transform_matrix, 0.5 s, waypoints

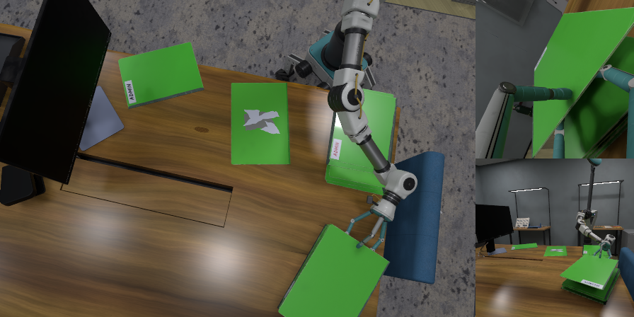R 755 -746 121, 32 -93 -20, -6 19 -98, 62, tips 0 22 184, 34 29 200, -34 30 199. Base. Camera 488 -1092 1418, -19 15 -97, 60 80 1
matrix: -0.946 -0.063 0.319 0.755 -0.325 0.194 -0.926 -0.746 -0.004 -0.979 -0.203 0.121; gripper: 0.062; thumb: 0.000 0.022 0.184; index: 0.034 0.029 0.200; middle: -0.034 0.030 0.199
base: 0.000 0.000 0.000

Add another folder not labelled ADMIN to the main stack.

matrix: -0.945 -0.063 0.322 0.755 -0.328 0.198 -0.924 -0.737 -0.005 -0.978 -0.208 0.099; gripper: 0.061; thumb: 0.000 0.034 0.175; index: 0.034 0.020 0.200; middle: -0.034 0.019 0.200
